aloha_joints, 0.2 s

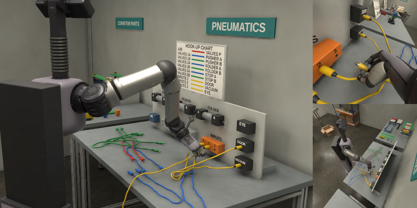R joints 122 38 8 100 73 59 17, 479 -404 898, 50 -20 -84, -54 -83 -12, 2, tips 15 28 90, 15 48 92, 5 38 53, -8 36 47. Torso joints 825. Base. Camera -937 -1004 1488, 84 49 -23, 51 -86 1
[2.133, 0.664, 0.145, 1.752, 1.275, 1.021, 0.294, 0.03, 0.015, 0.028, 0.090, 0.015, 0.048, 0.092, 0.005, 0.038, 0.053, -0.008, 0.036, 0.047, 0.825, 0.000, 0.000, 0.000]

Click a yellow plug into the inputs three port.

[2.091, 0.658, 0.164, 1.663, 1.304, 0.993, 0.219, 0.00, 0.018, 0.051, 0.074, 0.021, 0.026, 0.074, 0.005, 0.038, 0.053, -0.008, 0.036, 0.047, 0.826, 0.000, 0.000, 0.000]
